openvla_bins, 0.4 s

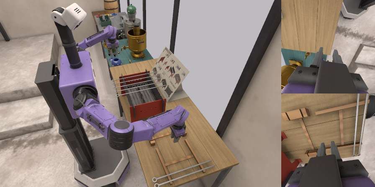R 195 257 989, 2 74 67, 30 64 -71, 21. L -230 -341 1513, 3 74 67, -96 21 -19, 35. Base. Camera 991, -3 -74 -67

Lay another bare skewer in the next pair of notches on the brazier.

145 197 98 128 128 128 57 128 128 128 128 128 128 94 128 128 128
